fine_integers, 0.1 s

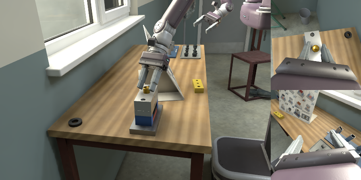R 349 -222 201, 68 59 -44, 73 -62 30, 94. L 525 598 142, 21 61 -77, 95 -32 0, 38. Base. Camera 350 1331 471, 26 -87 -41, -96 -26 -6
34870,-22250,20070,-21707,-12573,-15375,9400,52494,59832,14173,-21394,-15321,-7753,3766,0,0,0

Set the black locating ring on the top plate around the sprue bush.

34859,-22281,20070,-21699,-12573,-15393,9400,52510,59839,16759,-21479,-15236,-7767,3766,5,-2,0
